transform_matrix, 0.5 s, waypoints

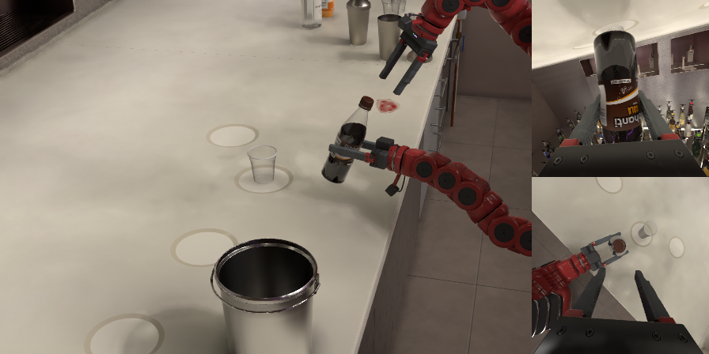R 500 399 305, 28 41 -87, 96 -4 29, 54. L 554 509 145, 86 52 4, -52 85 13, 60. Camera -904 1440 1028, 78 -39 -49, -47 -88 -5
right matrix: -0.082 0.956 0.280 0.500 0.909 -0.043 0.414 0.399 0.408 0.289 -0.866 0.305; gripper: 0.054
left matrix: -0.034 -0.516 0.856 0.554 0.127 0.847 0.516 0.509 -0.991 0.126 0.036 0.145; gripper: 0.060

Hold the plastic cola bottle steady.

right matrix: -0.082 0.956 0.282 0.499 0.910 -0.044 0.413 0.399 0.407 0.290 -0.866 0.304
left matrix: 0.017 -0.612 0.791 0.567 0.215 0.775 0.594 0.487 -0.976 0.160 0.145 0.150; gripper: 0.054
